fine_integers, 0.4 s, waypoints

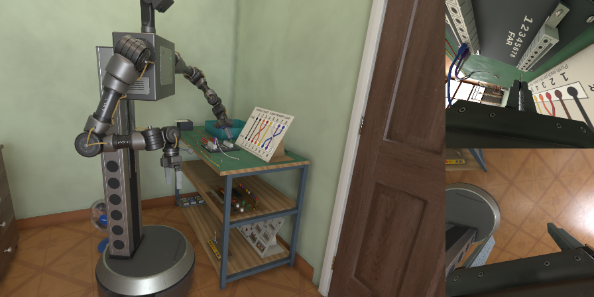R 225 -274 805, 11 -19 -98, 56 -80 22, 110. L 451 370 866, 42 -54 -73, 79 61 0, 5. Base. Camera 459 -1265 1265, -3 96 -28, 100 5 5
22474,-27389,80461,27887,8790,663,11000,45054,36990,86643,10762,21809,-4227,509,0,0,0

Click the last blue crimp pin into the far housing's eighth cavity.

22343,-27334,80467,27907,8710,695,11000,45054,36990,86443,10797,21787,-4190,9,16,2,-4
